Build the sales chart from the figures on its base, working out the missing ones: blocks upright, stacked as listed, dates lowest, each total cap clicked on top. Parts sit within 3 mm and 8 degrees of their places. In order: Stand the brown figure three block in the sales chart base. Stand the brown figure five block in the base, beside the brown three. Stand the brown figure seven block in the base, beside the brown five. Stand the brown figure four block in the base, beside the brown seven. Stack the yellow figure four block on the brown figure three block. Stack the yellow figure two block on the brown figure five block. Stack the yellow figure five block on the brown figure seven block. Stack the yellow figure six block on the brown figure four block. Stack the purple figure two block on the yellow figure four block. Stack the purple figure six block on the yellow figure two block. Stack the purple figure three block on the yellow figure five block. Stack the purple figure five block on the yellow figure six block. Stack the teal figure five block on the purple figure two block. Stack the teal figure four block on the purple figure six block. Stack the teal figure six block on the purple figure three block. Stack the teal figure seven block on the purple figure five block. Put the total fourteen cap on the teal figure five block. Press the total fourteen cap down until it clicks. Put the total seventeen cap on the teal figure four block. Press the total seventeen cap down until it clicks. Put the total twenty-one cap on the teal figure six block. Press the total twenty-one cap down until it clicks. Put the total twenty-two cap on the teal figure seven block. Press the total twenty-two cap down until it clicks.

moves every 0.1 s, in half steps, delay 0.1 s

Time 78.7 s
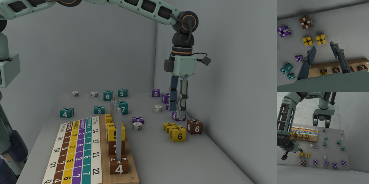C516 R541573451499600501527502404058e457481441

R506520503
R502510502500498498500
hold
hold
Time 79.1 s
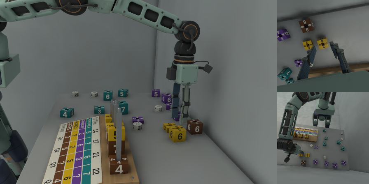C516 R542577452499600501528501404058e458483442

hold
hold
R500504500
R500510500
R500526498
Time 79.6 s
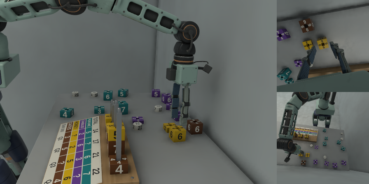C516 R542578452500600501528501404058e458483442

R500540498
R500546500
R502540500500500500474
R500528500
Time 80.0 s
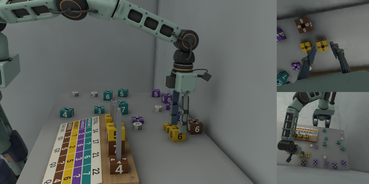C516 R542585452500600501528501404058e459487442

R500514500
hold
hold
R500500500500500500490
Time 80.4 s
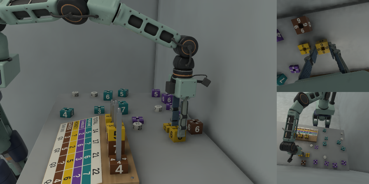C516 R542588452499600501528501404043e459490443

R500494500500500500490
R500474500
R498450498
R496426496
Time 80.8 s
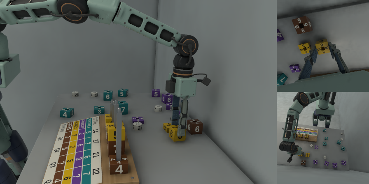C516 R542585452500600501528501404043e459486442

R493408493e483448487
R491396487e476444482
R484392479500502500500
R475398466
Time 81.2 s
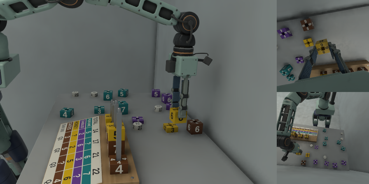C516 R540565450500600501528501404043e454473438

R466406455500502502500
R457424442500504502500
R447442428
R438456417500504502500e441456447
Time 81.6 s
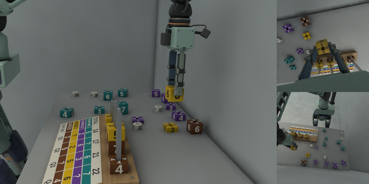C516 R532546439500600501526501403043e444459431

R436466413502504502500
R436472413502504502500
R436472413500504502500
R434472412498504500500
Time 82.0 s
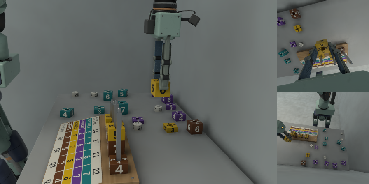C516 R520539422500600502523502403043e433453423

R436472413500506500500
R436474413e445482469
R438480415500504502500e449488470
R445492427500504502500e460492476
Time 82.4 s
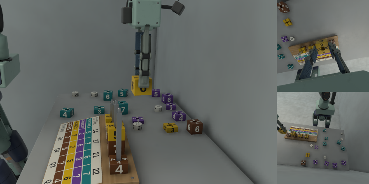C516 R505533401501600502520501402043e418446414

R456502440e468496481
R470514459498502500500e481502486
R482522476
R491518489
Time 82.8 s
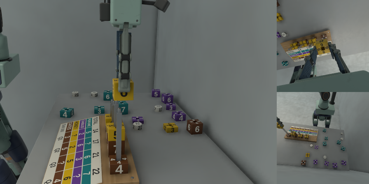C516 R496534389501600501518501402043e412446411

R498508496
R500502500
hold
hold
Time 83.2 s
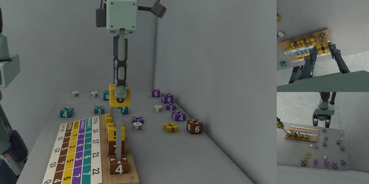C516 R496536389500600501518501402043e412446410

hold
R500504500
R500510500
R500522500
R500534500
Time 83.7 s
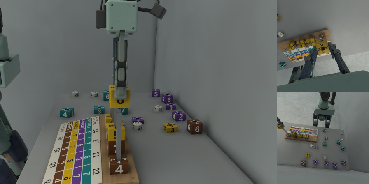C516 R496538388501600501518501402043e413447410

R500550500
R500564500
R500578500
R500588500e512538477
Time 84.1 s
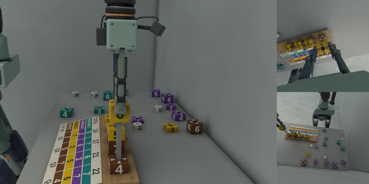C516 R496550389500600501518501402043e415451408

R500588500
R500580500
R500562500
R500542500
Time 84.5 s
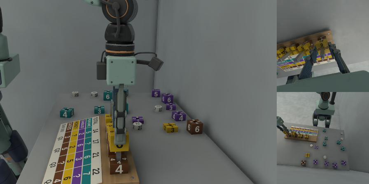C516 R496566389500600501518501402043e418458404

R500524500
R500512500
hold
hold
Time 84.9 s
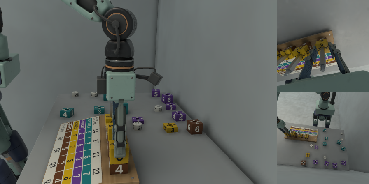C516 R496572389500600501518501402043e419461403

R500502500500500500515
hold
hold
hold
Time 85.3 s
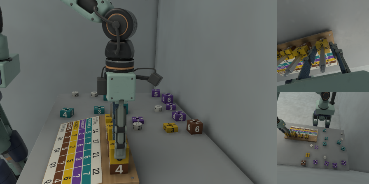C516 R496573389500600501518501402058e419461403

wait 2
R500498498
R500494498
R500482500
R500466502
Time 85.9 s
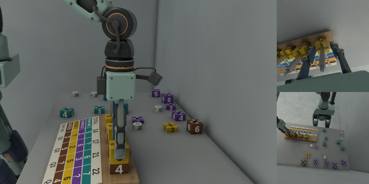C516 R496572388500600501518501402058e419460404

R500444502
R500422504e481466510
R501406508
R501398510
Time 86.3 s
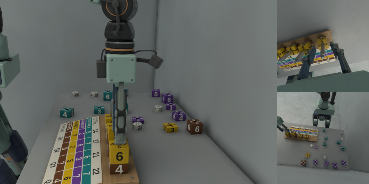C516 R496560389501600501518501402058e416455405

R501398516
R502398526502502500500
R505408536e488466527
R506426548e494472527
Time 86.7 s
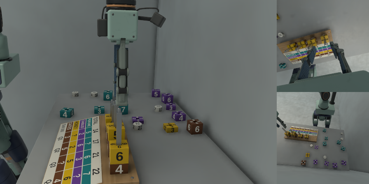C516 R496535393501600501517501401058e412443413

R507456560500500502500e501476528
R510488571e506480526
R512518583e512486523
R512540587e516492521
